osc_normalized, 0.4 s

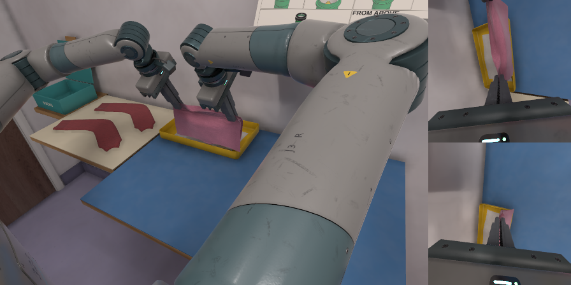R 681 104 179, 46 7 -88, -88 -12 -47, 3. L 654 297 179, 47 6 -88, -87 -13 -47, 3. Base. Camera 143 -286 560, 62 53 -58, 61 -79 -8

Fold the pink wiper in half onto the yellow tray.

[0.474, 0.337, 0.005, 0.013, -0.166, 0.002, 1.00, 0.471, 0.337, 0.008, 0.026, -0.181, 0.000, 1.00, 0.000, 0.000, 0.000]
